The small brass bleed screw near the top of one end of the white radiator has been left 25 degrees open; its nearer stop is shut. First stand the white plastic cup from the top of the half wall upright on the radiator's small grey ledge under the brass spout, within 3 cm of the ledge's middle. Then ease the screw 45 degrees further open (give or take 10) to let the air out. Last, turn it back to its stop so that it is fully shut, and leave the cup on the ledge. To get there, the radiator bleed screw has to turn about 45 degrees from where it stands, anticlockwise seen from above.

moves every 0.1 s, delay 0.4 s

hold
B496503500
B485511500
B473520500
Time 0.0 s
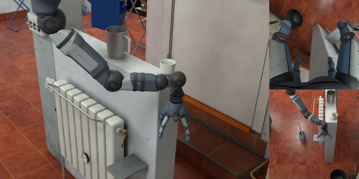C528 R549731575500600500436500577150t500414647i586500647m500586647r414500647e482669573

B464525499
B463526499
B469522500
B482513500
hold
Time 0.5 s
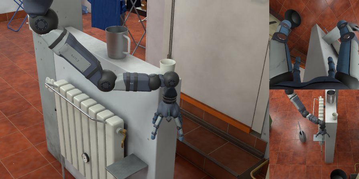C528 R539731575500600500436500577150t500414647i586500647m500586647r414500647e475669572

hold
hold
hold
hold
hold
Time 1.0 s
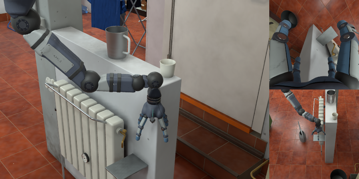C528 R525731573500600500436500577150t500414647i586500647m500586647r414500647e458669571

R499494500500504498500t500503500i497500500m500497500r503500500
R498487501500508495500t500506500i494500500m500494500r506500500
R497482501501512493500t500509500i491500500m500491500r509500500
R496478501502514492500t500510500i490500500m500490500r510500500
R496476502502516491500t500509500i490500500m500490500r510500500
R496476502502516491500t500507500i489500500m500489500r511500500
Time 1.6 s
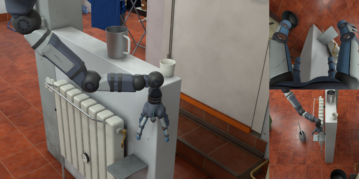C528 R526730573501600500438501578150t500415647i585500647m500585647r415500647e458670571

R496476501503515492500t500505500i489500500m500489500r511500500
R496476501504515492500t500505500i496500500m500496500r504500500
R496476502505516491500t500506500i496500500m500496500r504500500
R496476501505515491500t500503500i500500499m500500499r500500499
R496476501505515491500t500505501i485500500m500485500r515500500
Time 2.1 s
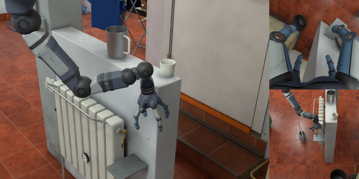C528 R524718574517599500462506592124t500429647i570500647m500570647r430500647e450676571

R496475501506515491500t500498500i500500499m500500499r500500499
R496476502507514492500t500501499i501500500m500501500r499500500
R497476501507514492500t500502499i504500500m500504500r496500500
R496476501507514491500
R496476501508514491500
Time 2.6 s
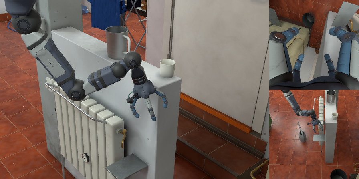C528 R522704575534594502491502600108t500436647i561500647m500561647r439500647e444680571

R496477502509513491500
R497476502509513491500
R496476502509513492500
R497476503510512492500
R499475507511511491500
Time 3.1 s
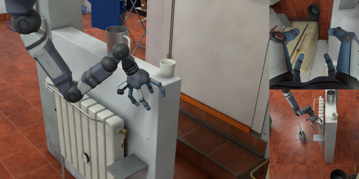C528 R520690575550587503518487598106t500439647i561500647m500561647r439500647e440681571

R503473513512510491500
R508473525511506494500
R513475537510501496500
R516482545506496499500
R516489548502491502500
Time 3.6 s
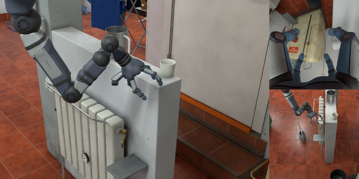C528 R519678577563578504535467588106t500439647i561500647m500561647r439500647e439682572

R515492551500489503500
R513493551499490503500
R510494549499490503500
R507495545499491503500
R504496534499493503500
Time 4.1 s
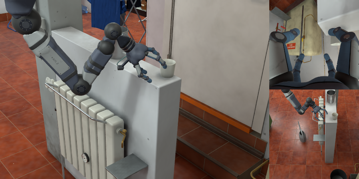C528 R526665598568572516534451580106t500439647i561500647m500561647r439500647e449676580

R502497523500495502500
R501498512
R500499505500499500500
hold
R500500500
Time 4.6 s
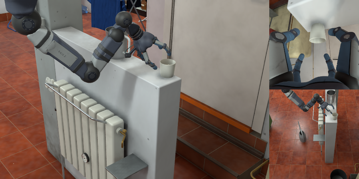C528 R531662622561576524523454586106t500439647i561500647m500561647r439500647e456667592

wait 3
R509509503500500501500
R519518507
R523523509499500501500
R523524509499500502500
R518522507
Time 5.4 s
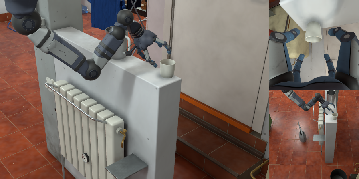C528 R531661626559577526521455587106t500439647i561500647m500561647r439500647e457666593

R512519504
R506518502
R504515501
R502510501
hold
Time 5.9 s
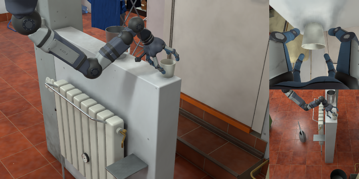C528 R541672631556579525522456587106t500439647i561500647m500561647r439500647e458665594

hold
Rt500503500i499500500m500499500r501500500
Rt500506500i495500500m500495500r505500500
hold
Ri495500500m500495500r505500500
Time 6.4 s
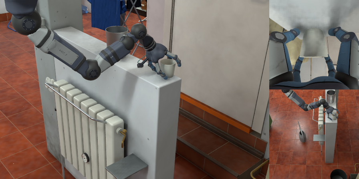C528 R544679632556579525522456587106t500439647i561500647m500561647r439500647e457666593

Rt500502500i495500500m500495500r505500500
Rt500504500i495500500m500495500r505500500
Rt500504500i495500500m500495500r505500500
Rt500505500i495500500m500495500r505500500
Rt500505500i495500500m500495500r505500500
Rt500505500i495500500m500495500r505500500
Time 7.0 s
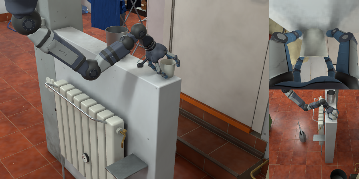C528 R544679632556579525522456587093t500445647i554500647m500554647r446500647e457666593

Rt500505500i495500500m500495500r505500500
Rt500505500i495500500m500495500r505500500
Rt500505500i495500500m500495500r505500500
Rt500502499i496500499m500496499r504500499
Rt500505499i491500498m500491498r509500498
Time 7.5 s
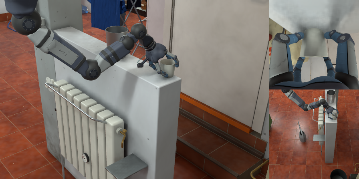C528 R544679632556579525522456587078t500453647i547500647m500547647r453500647e457666593

Rt500507499i489500498m500489498r510500498
R499498500t500507499m500491498
R498489499
R496481498i490499498
R491482496
R487489494
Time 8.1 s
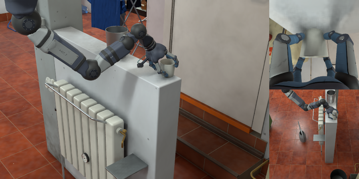C528 R544679632556579525522456587073t500455647i545500647m500544646r456500646e457666593

R490495496
hold
hold
hold
R494500488500502500500
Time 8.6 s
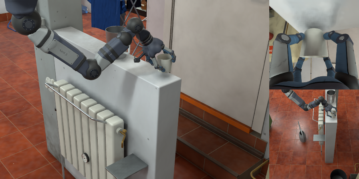C528 R539672630557579525522456587073t500455647i545500647m500544646r456500646e457666593

R487500474500504499500
R480502464501505498500
R476501459501506497500
R471501456501507497500
R469502456501508497500
R467505458501508497500
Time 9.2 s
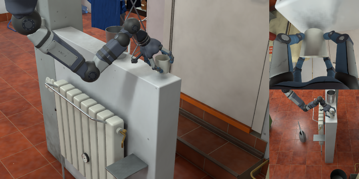C528 R536672624558578524524456586073t500455647i545500647m500544646r456500646e455669591

R465509462500507497500
R465521472500505499500
R467534482
R471542491
R474547497499500502500i490498498m500492499
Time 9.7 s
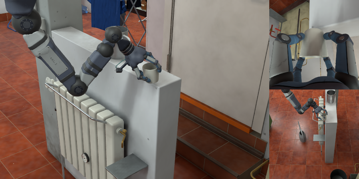C528 R521673601565574518532452581073t500455647i545500647m500544646r456500646e442680579

R476549499499499502500
R477548499499499502500
R476548499499499502500
R477548499500499502500
R477549500500498502500
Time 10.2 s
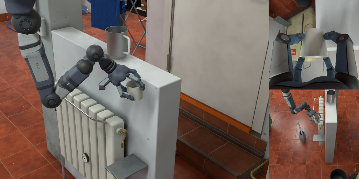C528 R504691591566574515536452580073t500455647i545500647m500544646r456500646e414690572

R478549501500498502500
R478549501499498502500
R479549501499498501500
R481549502500498501500
R481550503500497501500
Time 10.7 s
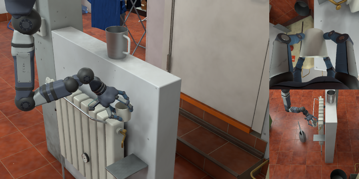C528 R492715591563576515536454581073t500455647i545500647m500544646r456500646e390689566

R482550504500496501500
R483550505500497501500
R486548506500497500500
R488544506500496500500
R490534505500497501500
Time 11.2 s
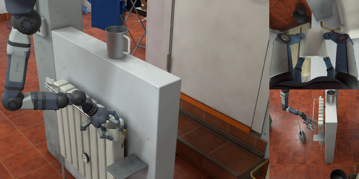C528 R480746592560578518533456583073t500455647i545500647m500544646r456500646e379687562

R493523504500498501500
R497512502
R500503501500499500500
hold
hold
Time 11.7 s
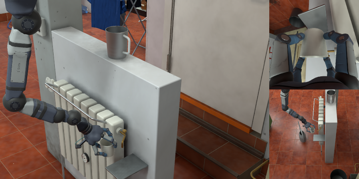C528 R472771595558579521528456585073t500455647i545500647m500544646r456500646e382687561

R500500499
R500505499e500505499
R500513500e500513499
R500520501e501519499
R500524500e502521500
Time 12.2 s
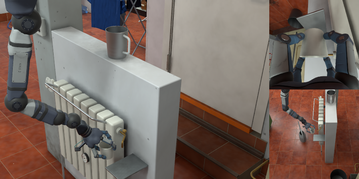C528 R471774595557579522527456586073t500455647i545500647m500544646r456500646e383688562

R500525500e502521500
R500522500e501521500
R500517500e498520499
R500511499e496517498
hold
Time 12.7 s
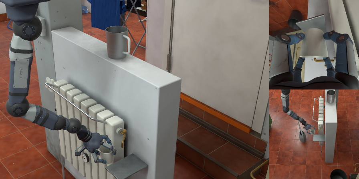C528 R471782595557579522527456586073t500455647i545500647m500544646r456500646e383695562

hold
hold
hold
hold
R509504504
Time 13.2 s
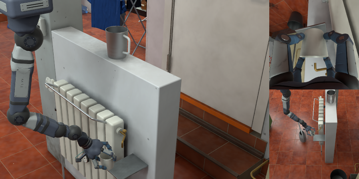C528 R471790595557579522527456586073t500455647i545500647m500544646r456500646e383704562

R518508508499500501500
R525510510499500502500
R525511510499500503500
R525511510
R522511509499500502500
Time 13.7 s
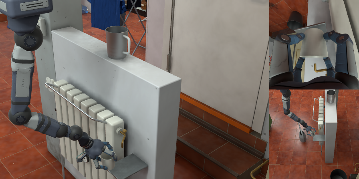C528 R473791596557579522527456586073t500455647i545500647m500544646r456500646e384704562

R515510506
R510508504
R505508502500499501500
R504507501t500505499i493498499m500494499r506500499
R502504500t500502500i497499500m500498500r502500500
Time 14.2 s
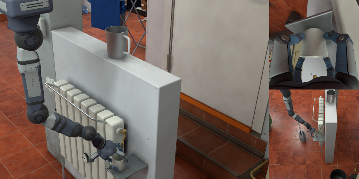C528 R487797601554581520529459587073t500455647i545500647m500544646r456500646e401707568

Rt500499500i501500500m500501500r499500500
R500501500m500501500r499500500
Rt500499500i501499500m500501500r499500500
Rt500498500i501499500m500502500r498500500
Rt500496500i504499500m500503500r496500500
Rt500493500i507500500m500507500r493500500
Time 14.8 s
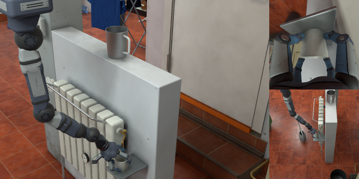C528 R489800602553582521528460587074t500455647i545500647m500544646r455500646e407706571

Rt500491500i509500500m500510500r490500500
Rt500491500i510500500m500511500r490500500
hold
hold
hold
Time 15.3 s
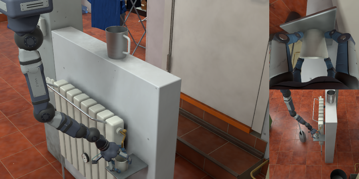C528 R489801602553582521528459587082t500450647i549500647m500548646r451500646e407706571

hold
R495491498
R489481496
R479478492
R473478490499500501500t500502500i498500500m500498500r502500500
R466475487498499503500t500505500i495500500m500494500r505500500
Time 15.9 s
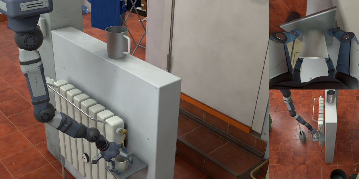C528 R489801602553582521528459587101t500441647i559500647m500559646r442500646e407706571

R467469487496497504500t500509500i492500500m500491500r509500500
R478464491493493506500t500511500i489500500m500489500r511500500
R493461496491490508500t500511500i488500500m500489500r512500500
R504462500490488509500t500511500i488500500m500488500r512500500
R509465502490487510500t500511500i488500500m500488500r512500500
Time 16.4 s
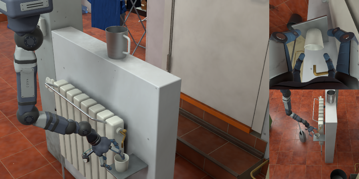C528 R477788598551584520529462588098t500443647i557500647m500557646r443500646e389705564

R512465504491487510500t500511500i488500500m500488500r512500500
R512466503491487510500t500511500i488500500m500488500r512500500
R513469505492487511500t500511500i488500500m500488500r512500500
R516473510493487511500t500505500m500492500r507500500
R520480520494487511500t500504498i494500498m500494498r506500498
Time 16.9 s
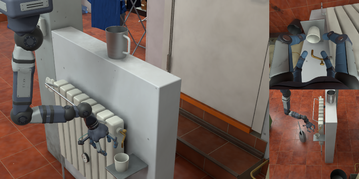C528 R472769595535593513516480597064t500460647i541500647m500540647r460500647e387705563

R523488526494488511500t500502500i498500500m500499500r501500500
R524496531496490510500t500504500i497500500m500497500r503500500
R521502532497492508500t500502500i496500499m500497499r503500499
R515503527497494505500t500500501i499500500m499500500r501500500
R510502520498496503500t500501500i499500500m499500500
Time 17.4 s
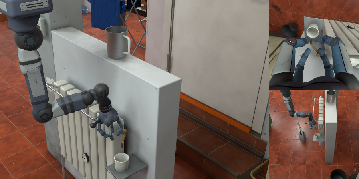C528 R479753600514599506494495600036t500473646i526500646m500526646r474500646e409706572

R505502511499498502500t500504499i495500499m500496499r505500499
R503501504500499501500t500501500i500500501m500500501r500500501
Rt500501500i499500500m500499500r501500500
R500500500t500499501i502500501m500501501r498500501
hold
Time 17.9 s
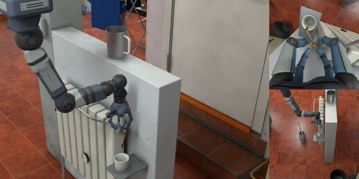C528 R488753615501600500481500598032t500476647i523500646m500524646r476500646e429701583

hold
hold
R504507505
R508513510500499500500
R509514511500498500500
R506514507
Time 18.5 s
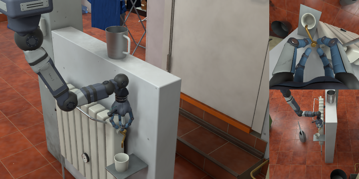C528 R489754616500600500480500598030t500477647i522500647m500523647r477500647e431700584

R503513503
R502511501
R501507501
R500502500
hold
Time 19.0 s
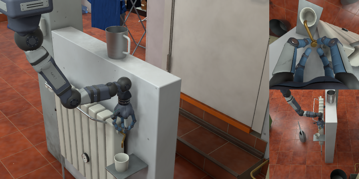C528 R492760620500600500478500598030t500477647i522500647m500523647r477500647e434699587

Rt500503500i498500500m500499500r502500500
Rt500506500i495500500m500495500r505500500
hold
Rt500506500i495500500m500495500r505500500
Rt500502500i494500500m500495500r505500500
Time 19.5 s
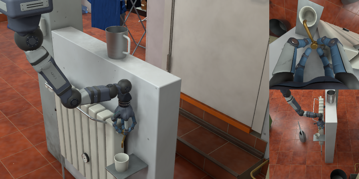C528 R493763620500600500478500598029t500477647i522500647m500523646r477500647e434698587

Rt500500499i494500500m500495500r505500500
Rt500505497i495500497m500495497r505500497
Rt500511494i488501492m500488493r512500493
Rt500516493i481501488m500482489r519501489
Rt500515493i480500489m500481489r520500489
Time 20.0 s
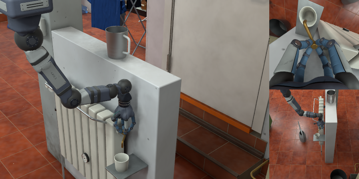C528 R493763620500600500478500598019t500483648i517500648m500518647r482500647e434698587

R500500501500499500500m500481489
R500500501500494500500
R500500501500489500500
R500500501500484500500
R500500501501481500500
R500500501501479500500
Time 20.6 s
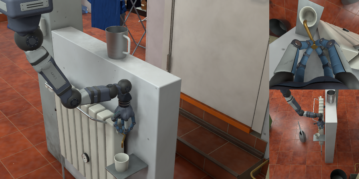C528 R493763620500600500476500597015t500485646i515500646m500516646r484500646e434698587

R500500501500478500500
R500500501500477500500
R500500501500477500500
R500500501500479500500i481498489m502481489r519502489
R500500501500480500500
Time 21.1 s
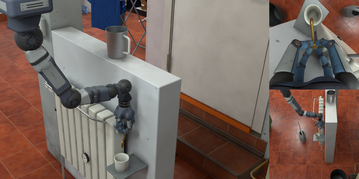C528 R493763620500600500446500584015t500485646i515500646m499516646r484499646e434698587

R500500501500483500500
R500500501500486500500
R500500501500492500500
hold
hold
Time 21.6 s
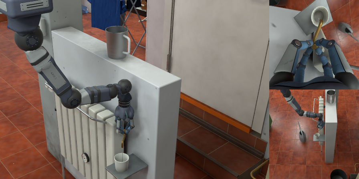C528 R493763620500600500419500558015t500485646i515500646m500516646r484500646e434698587

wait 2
R500500501501507500500
R500500501501513500500
R499500501500518500500
R499500501500521500500
R500500500500523500500
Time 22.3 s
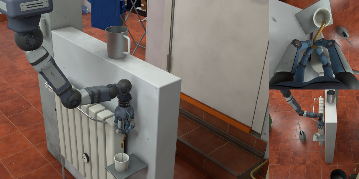C528 R493763620500600499412500547015t500485646i515500646m500516646r484500646e434698587

R499500500500526501500i480502489m497481489r518499490
R499500500500528501500
R499500501500528500500i480503489r518498490
R499500501500529500500
R499500501500530500500
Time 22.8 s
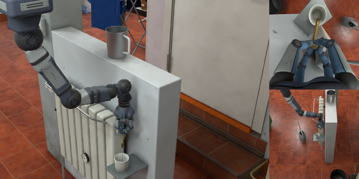C528 R493763620501600500433501574015t500485646i516497646m502516646r485502646e434698587

R500500501500529500500
R500500501501528500500i480503489m497481489r518497490
R500500501501528500500
R500500501500527500500
R500500501500524500500
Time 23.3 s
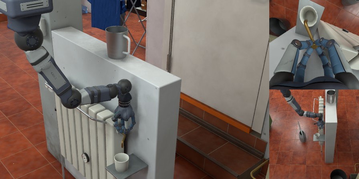C528 R493763620500600499481501598015t500485646i516498646m501516646r485501646e434698587

R500500501500522500500
R500500501500519500500i480504489m497481489r518497490
R500500501501516500500
R500500501501509500500
R500500501500503500500i480506489m494481490r517494491
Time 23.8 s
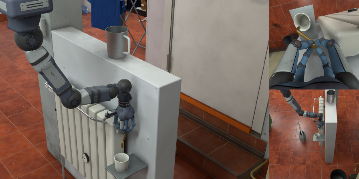C528 R493763620500600500531500595015t500485646i516498646m501516646r485500646e434698587

hold
Ri480508489m493481490r517493491
Rt500510495i484506492m497486493r513494493
Rt500504499i495502498m498495498r505498498
Rt500499500i501500500m500501500r499500500
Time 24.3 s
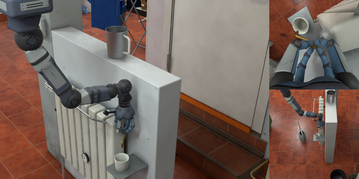C528 R493763620500600500552500586014t500485646i516497646m503516646r485502646e434698587

hold
Rt500500499
Rt500500499i501501499m500501499r499500499
Rt500498500i503501500m499503500r497500500
Rt500497500i504501500m499504500r496500500
Rt500497499i503500500m500503500
Rt500498500i501500500m500501500r499500500
R500498500t500499500
R499490498
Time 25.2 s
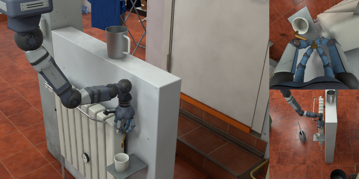C528 R493763620500600500552500585020t500482647i518497646m503518646r482502646e434698587

R499480495500501499500t500498500i502501500m499502500r498499500
R496477488501503498500t500494500i506502500m498506500r494499500
R492478480502504497500t500491500i509502500m498509501r490498501
R486481470502506496500t500490500i511501500m499511501r488499501
R482483463503508494500t500489500i512501501m499512501r488499501
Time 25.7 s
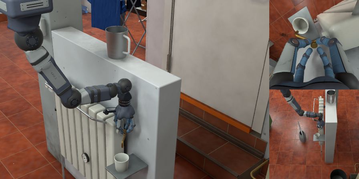C528 R492761620500600500552500586025t500479647i521497646m503521646r480502646e434698587

R478486462503508493500t500489500i512501500m499512500r488500500
R478487466502508493500t500490500i511501500m499511500r489500500
R483489474502506494500
R488493482501504496500i504500500m500504500
R494497491500502498500
